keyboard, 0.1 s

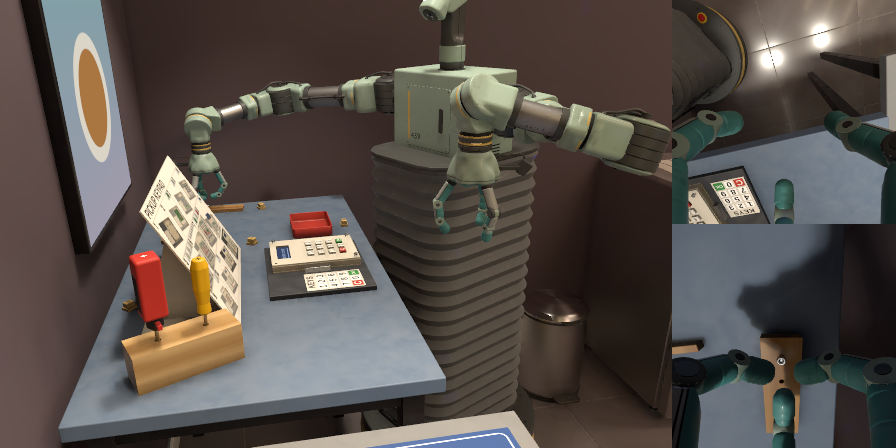R -422 546 1709, 0 100 0, 44 0 90, 18, tips 0 -17 133, 15 9 133, -15 9 133. L 242 397 1019, 0 100 0, 41 0 -91, 75, tips 0 45 147, 40 -23 147, -40 -23 147. Base. Camera 1446, -1 35 94, 100 4 0

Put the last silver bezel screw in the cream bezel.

R> d1 r1 s1 x1
